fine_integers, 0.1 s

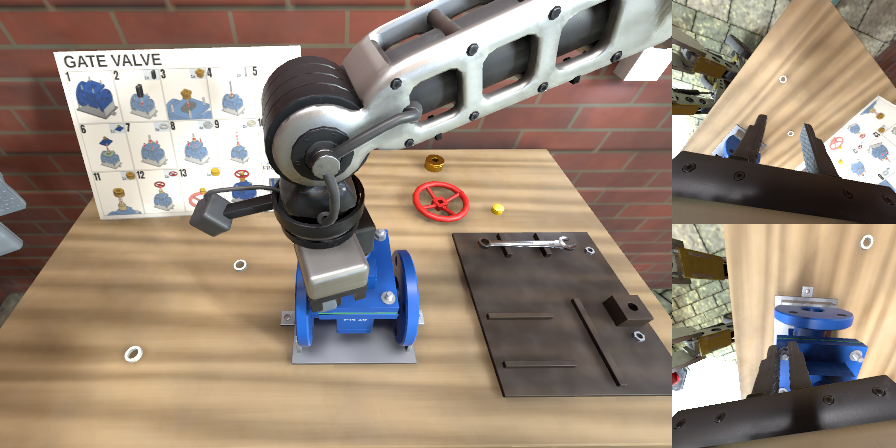R 295 13 160, 0 0 -100, 96 29 0, 12. L 301 284 274, 0 0 -100, 87 50 0, 43. Base. Head 0 49. Camera 118 0 476, 66 0 -75, 0 -100 0
29530,1334,15963,18680,25230,17,1199,30101,28386,27376,15741,27169,22,4269,0,0,0,1,8491

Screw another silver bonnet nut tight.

29781,1333,15962,23064,21294,5,699,30112,28372,27357,15744,27173,17,4269,4,1,0,-3,8491
